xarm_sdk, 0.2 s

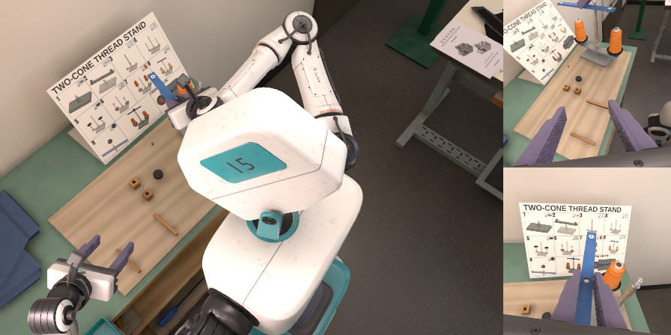R 496 -210 327, 73 -26 -63, -35 -94 -1, 21. L 376 183 305, 28 -70 -65, -93 -36 0, 70. Base. Camera -78 318 1334, 25 -41 -88, -84 -54 1
right.set_servo_cartesian([496.0, -210.2, 327.5, -179.4, -50.8, -20.6])
right.set_gripper_position(143)
left.set_servo_cartesian([376.2, 183.2, 305.1, -179.6, -49.1, -69.1])
left.set_gripper_position(462)
base.move(0.0, 0.0, 0.0)

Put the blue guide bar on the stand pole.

right.set_servo_cartesian([501.0, -234.1, 343.3, -179.7, -51.9, -21.9])
right.set_gripper_position(57)
left.set_servo_cartesian([376.2, 183.3, 305.1, -179.5, -49.1, -69.1])
base.move(0.2, 0.1, 0.0)
